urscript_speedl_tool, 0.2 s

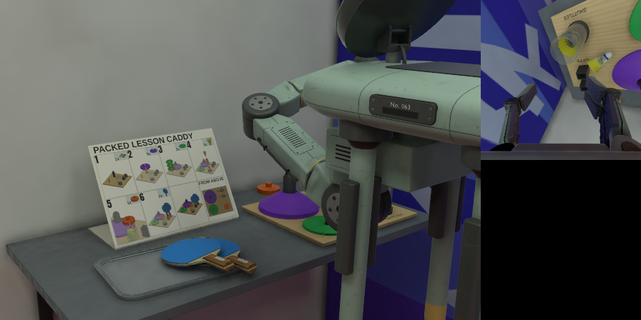R 405 362 1712, 21 83 52, -89 38 -25, 84. Base. Camera 643, 0 26 97, 100 0 0

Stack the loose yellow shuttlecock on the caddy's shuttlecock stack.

speedl(in_tool([-0.046, 0.010, 0.002, -0.17, 0.16, -0.98]), a=5)
rq_move(76)
set_base([0.000, 0.000, 0.00])
